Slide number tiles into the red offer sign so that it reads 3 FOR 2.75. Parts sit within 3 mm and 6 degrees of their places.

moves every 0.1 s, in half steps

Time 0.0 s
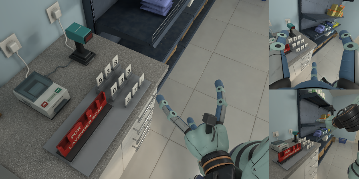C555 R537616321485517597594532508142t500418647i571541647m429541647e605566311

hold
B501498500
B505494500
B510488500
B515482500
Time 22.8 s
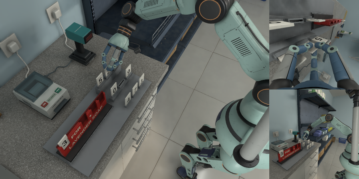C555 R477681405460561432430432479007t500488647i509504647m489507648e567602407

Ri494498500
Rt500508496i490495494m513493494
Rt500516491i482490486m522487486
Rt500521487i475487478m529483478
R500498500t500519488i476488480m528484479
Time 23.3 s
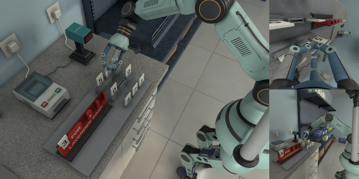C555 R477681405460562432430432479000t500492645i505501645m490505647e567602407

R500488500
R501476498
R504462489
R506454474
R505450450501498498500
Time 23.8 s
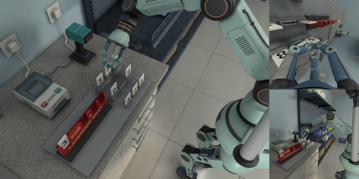C555 R477672401460562432430432479000t500492645i505501645m491505647e570597404

R500454429
R488470416498500499500
R476484409498502499500
R468492408
R467492405500502500500
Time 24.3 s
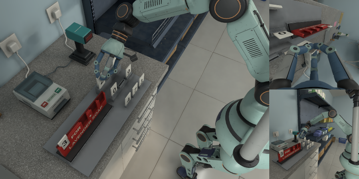C555 R472666378460562432429432480000t500492645i505501645m491505647e571590394

R469490406
R470490408501502498500
R469492410499502497500
R468494412498502499500
R471498422500502500500
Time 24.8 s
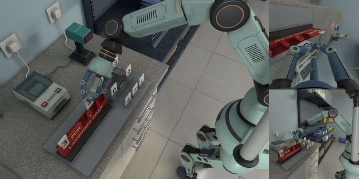C555 R463664353460563433428433481000t500492645i505501645m491505647e568590383

R476504435500502500500
R482510454
R488512476
R496508490
hold
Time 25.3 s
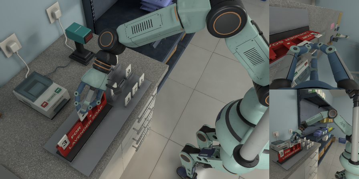C555 R459666344459563433428433481000t500492645i505501645m491505647e565592379

hold
hold
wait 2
R497502501503502499500
R494504500508502497500
R490504498510502496500
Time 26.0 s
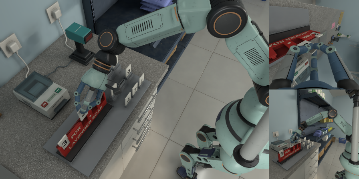C555 R459666344460565435427435480000t500492645i505501645m491505647e564592378

R490504498510502496500
R491506501508502497500
R493506502
R494508500
R496510499
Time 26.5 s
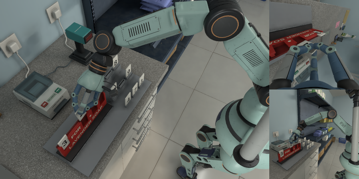C555 R456668344461569440425438477000t500492645i505501645m491505647e563593377

R498510499497500501500
R502510501494500504500
R504512506491500505500
R504510506491500505500
R504510506491500505500
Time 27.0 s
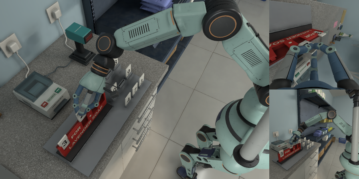C555 R457671344458565436427434481000t500492645i506501645m491505647e562594378

R503510503
R501512503497500501500
R500512500
R500512500
R500510500
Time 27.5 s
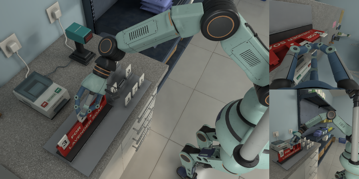C555 R457674345457562434428432483000t500492645i506501645m491505647e561595379

R500510500
R500512500
R500512500
R500512500
R500512500
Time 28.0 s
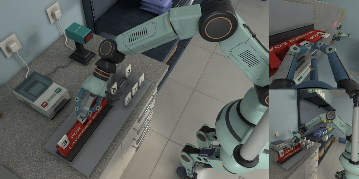C555 R457677345457562434428432483000t500492645i506501645m491505647e560596379

R500512500
R500510500
R502506501
hold
R500500500
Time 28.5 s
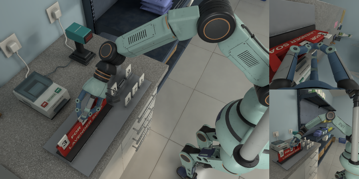C555 R457679345457562434428432483000t500492645i506501645m491505647e560597380

hold
Rt500515491i481491485m522487484
Rt500506497i492496495m509495495
R500498500t500499500i501500500m499500500
R500496500t500497500i502501500m498501500
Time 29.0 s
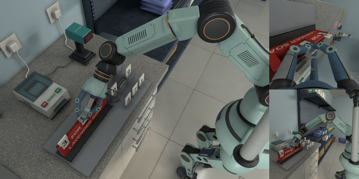C555 R457679345457562434428432483003t500491645i507501646m489506647e560597380

R500496500t500495500i504502500m497502500
R503490503t500485500i514510500m488507499
R505480509t500485501i517512501m485509499
R518470520t500488501i513510501m489506500
R534466535m495503500
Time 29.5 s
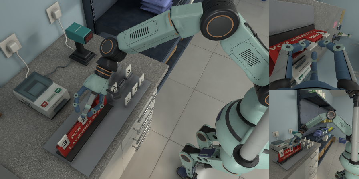C555 R459675347457562434428432483036t500474646i522512646m476514646e562594380

R551482550
R564502562503498499500m501500500
R569510566
R570514567503498499500
R573514566503496497500
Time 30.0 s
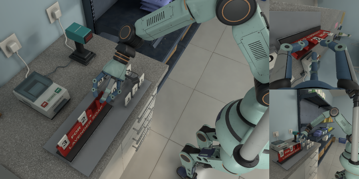C555 R476674363458563435428433481039t500472647i524514646m476514647e573586387

R573514566
R572514567503496499500
R572514567
R571514565503498497500
R571512565503498497500
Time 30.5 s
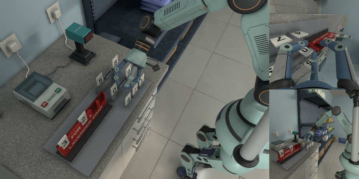C555 R497678381460565435428434479039t500472647i524514646m476514647e583581393

R566512561
R557512553501496498500
R540508540
R526506526503498499500
R513502511
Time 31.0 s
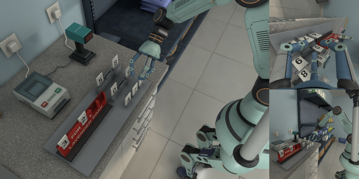C555 R510680394462566435428434476039t500472647i524514646m476514647e588580398

hold
hold
R498508495t500505500i496498500m504497500
R495516491
R490526483t500505500i496498500m504497500
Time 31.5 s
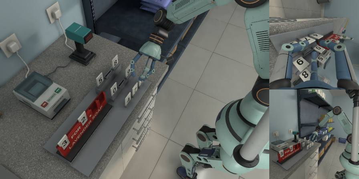C555 R510682393462566435428435476033t500476647i522512647m479512647e587581398

R485534477t500505500i496498500m504497500
R487536478t500505500i496498500m504498500
R491532484501500498500t500505500i496498500m505498500
R494524489t500505500i496497500m505498500
R496518494t500505500i496497500m505497500
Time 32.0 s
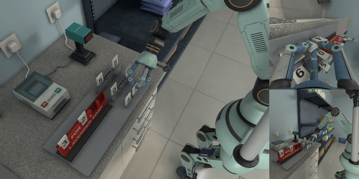C555 R507690388463566435428435476020t500483647i516510647m485509647e582584398

R499510497t500505500i496497500m505497500
Rt500505500i495498500m505497500
Rt500505500i495498500m505497500
Rt500501500i495498500m503498500
Rt500499500i495497500m500499499
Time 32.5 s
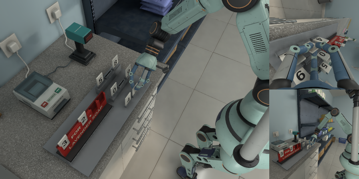C555 R507692388463566435428435476008t500489647i511506647m489507648e581585399

Ri495497499
Ri494497499
Rt500506497i494497496m508495496
Rt500514493i485492489m518490489
R500498500t500520488i477488481m527485481
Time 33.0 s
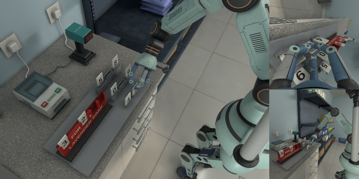C555 R507692388463566435428435476002t500491646i506502646m489505647e581585399

R500488500t500519488i476488480m528485479
R498478499i477488482m527485480
R489466496
R474460490i477488482
R451458476
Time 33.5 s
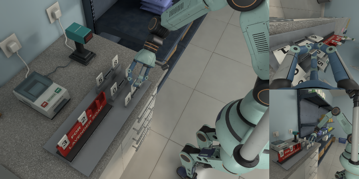C555 R504685387462567435428436476000t500492645i505501645m490505646e583582396

R435458463498500499500
R429458452498502499500
R431460447
R434460444500504500500
R434460444
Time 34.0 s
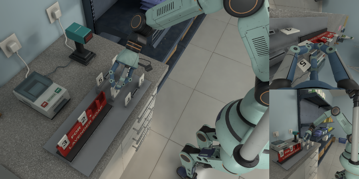C555 R486674374462567436426436477000t500492645i505501645m490505646e578583390

R434458444498502499500
R435460446498504499500
R441470449
R449482454500502500500
R466496467
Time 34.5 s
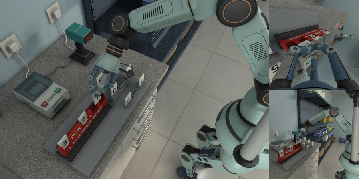C555 R469665360462567437425437478000t500492645i505501645m490505646e571587384

R483508478
hold
R499502497
hold
hold
hold
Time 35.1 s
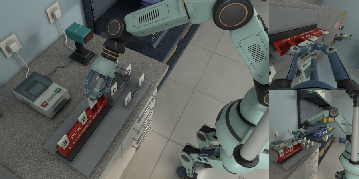C555 R466666357462567437425437479000t500492645i505501645m490505646e569588383

R498502499507500498500
R494504500513500494500
R492506499513502494500
R491506501512502498500
R493506502507500498500
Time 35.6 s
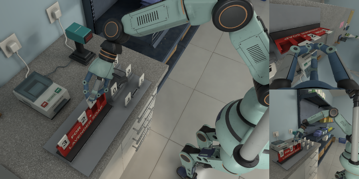C555 R465667357463574443423441473000t500492645i505501645m490505646e568588381

R494508500
R494510498
R497510497497500501500
R502510501494500504500
R502510505491500505500
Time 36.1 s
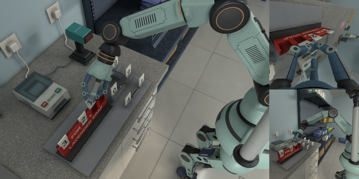C555 R464670357463573442424441474000t500492645i505501645m490505646e567590382

R504510506491500505500
R504512506491500505500
R502510505494500504500
R501510503
R502512501
